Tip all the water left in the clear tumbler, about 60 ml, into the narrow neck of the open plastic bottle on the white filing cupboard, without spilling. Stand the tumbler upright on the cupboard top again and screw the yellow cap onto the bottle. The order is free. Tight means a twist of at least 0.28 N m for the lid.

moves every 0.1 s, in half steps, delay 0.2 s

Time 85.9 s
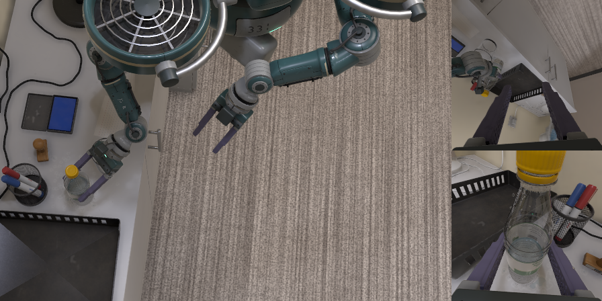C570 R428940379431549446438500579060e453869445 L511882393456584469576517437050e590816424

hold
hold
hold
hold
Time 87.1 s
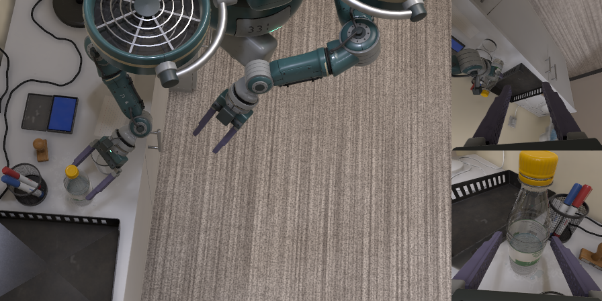C570 R432937382432550447438500579080e452869448 L511882393456584469576517437050e590816424

R539452532
R529462523
R516478512
hold
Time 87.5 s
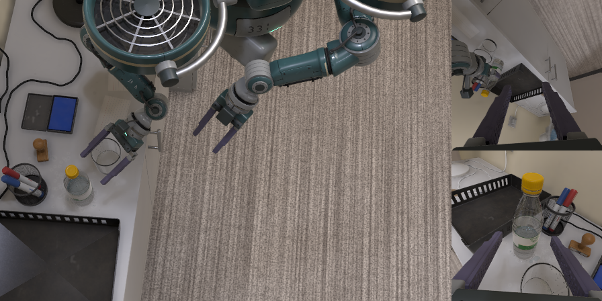C570 R441928389432550447438500579080e449867454 L511882393456584469576517437050e590816424

R500498500
hold
hold
R500500500
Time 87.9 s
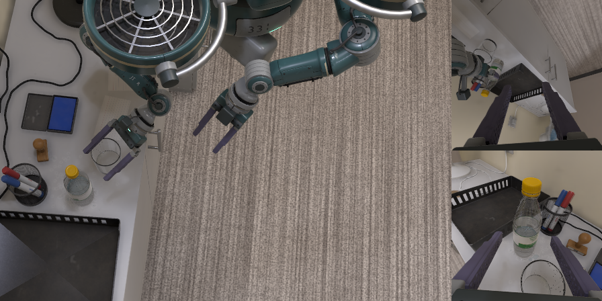C570 R443925391432550447438500579080e449867455 L511882393456584469576517437050e590816424

hold
hold
hold
hold
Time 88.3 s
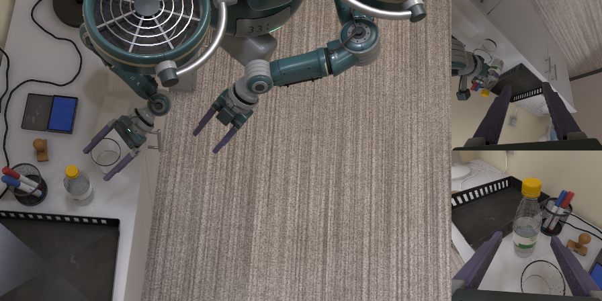C570 R443925391432550447438500579080e448867455 L511882393456584469576517437050e590816424

hold
hold
hold
hold
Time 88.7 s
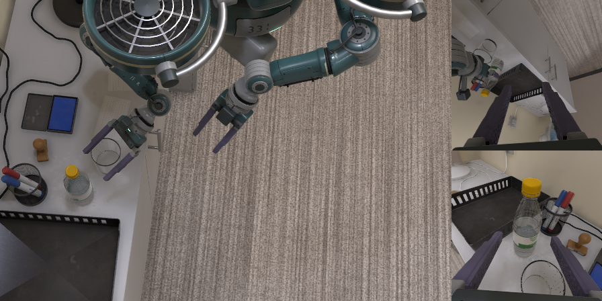C570 R443925391432550447438500579080e449867455 L511882393456584469576517437050e590816424

hold
hold
hold
hold
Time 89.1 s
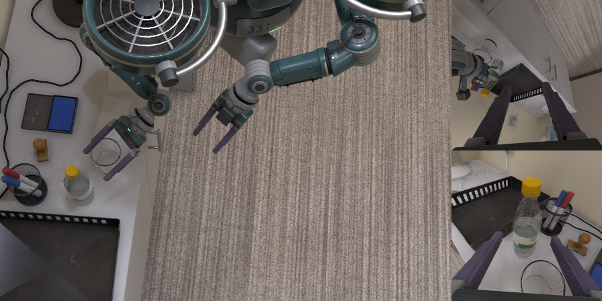C570 R443925391432550447438500579080e449867455 L511882393456584469576517437050e590816424

done
